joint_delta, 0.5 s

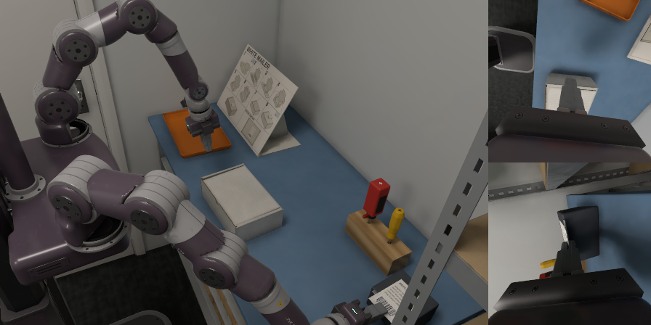R joints 46 85 36 23 -62 -55 -58, 602 -515 79, 97 4 -23, -23 -1 -97, 2. L joints -3 29 28 99 0 16 -86, 456 167 160, 13 -1 -99, 99 1 13, 0. Torso joints 860. Base. Camera 60 -840 956, 36 69 -63, 89 -46 1

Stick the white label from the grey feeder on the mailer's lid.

R505481507512479493508498 L500499500500500500501500 B500500500
